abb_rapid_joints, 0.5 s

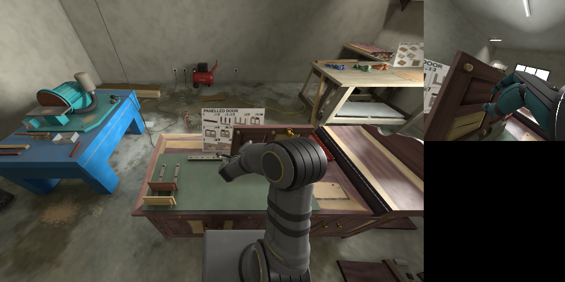R joints 0 22 19 132 59 -73 -2, 520 -11 269, 72 -23 -66, 37 -68 63, 15, tips 13 20 105, 13 59 105, 5 36 62. Torso joints 582. Base. Head 0 45. Camera 21 159 806, 71 0 -71, 0 -100 0
MoveAbsJ [0.1,22.4,19.4,132.4,59.0,-73.0,-2.3], vmax, fine, tool0;
g_MoveTo 15.2;
Set_thumb [12.7,19.8,104.6];
Set_index [13.0,59.2,105.0];
Set_middle [5.4,36.1,62.3];
Set_torso [581.5];
Set_base [0.0,0.0,0.0];
Set_head [0.1,45.0];

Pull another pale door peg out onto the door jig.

MoveAbsJ [11.8,16.8,12.8,128.2,61.2,-60.8,10.6], vmax, fine, tool0;
g_MoveTo 15.6;
Set_thumb [12.8,19.7,104.6];
Set_index [12.9,59.0,105.0];
Set_middle [5.4,36.2,62.5];
Set_base [0.1,0.0,0.0];
